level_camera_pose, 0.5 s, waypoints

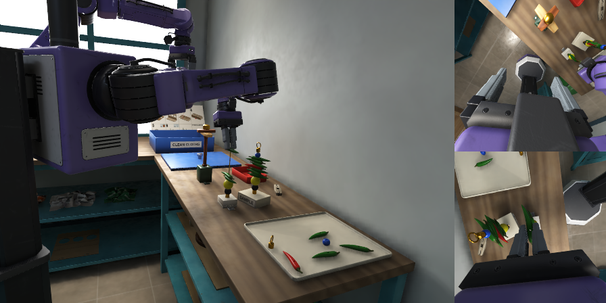R 24 203 954, 15 93 -34, -92 0 -40, 14. L -182 -18 1119, 0 100 0, 81 0 -58, 94. Base. Camera 426, 1 23 97, 100 -6 0
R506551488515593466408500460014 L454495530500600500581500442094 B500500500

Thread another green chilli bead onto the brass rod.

R506553488515593466408500460009 B500500501
